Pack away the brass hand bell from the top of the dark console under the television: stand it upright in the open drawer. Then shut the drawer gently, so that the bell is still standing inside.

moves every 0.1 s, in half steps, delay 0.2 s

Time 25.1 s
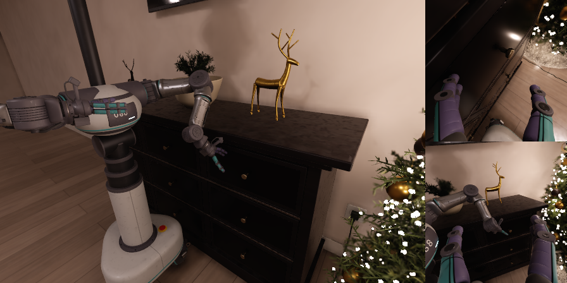C524 R441532383578507563562504422083t500450596i508549597m492549597e352530355 L508606436564576511491522403083t500550596i508447595m492451597e489535471

L440462460i500505502
L443460465
L456466475
L470478484
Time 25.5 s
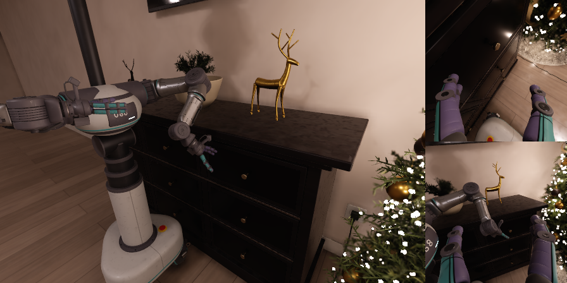C524 R441532383578507563562504422083t500450596i508549597m492549597e352530355 L497599427564576510490521403083t500550596i508449596m492451597e487532463

L484488492
hold
hold
hold
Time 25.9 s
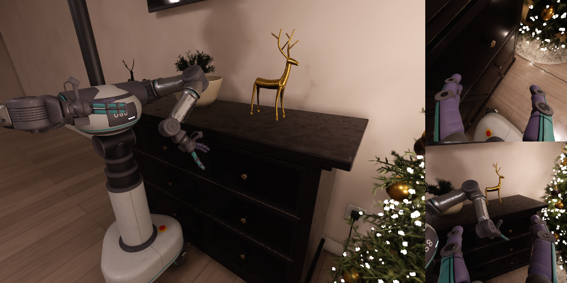C524 R441532383578507563562504422083t500450596i508549597m492549597e352530355 L491595424564576510490521403083t500550596i508451596m492451597e485529459

hold
hold
L500500500
hold
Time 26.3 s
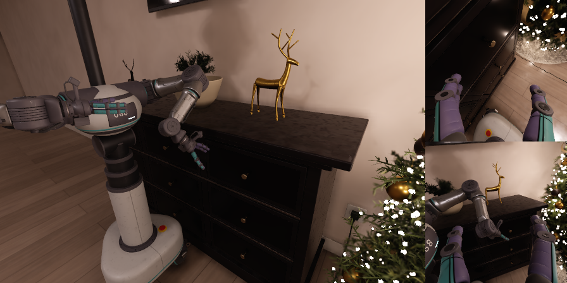C524 R441532383578507563562504422083t500450596i508549597m492549597e352530355 L491595424564576510490521403083t500550596i508451596m492451597e485529459

hold
hold
hold
hold
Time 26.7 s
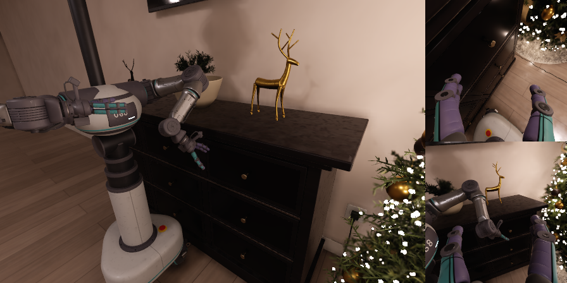C524 R441532383578507563562504422083t500450596i508549597m492549597e352530355 L491595424564576510490521403083t500550596i508451596m492451597e485529459

done
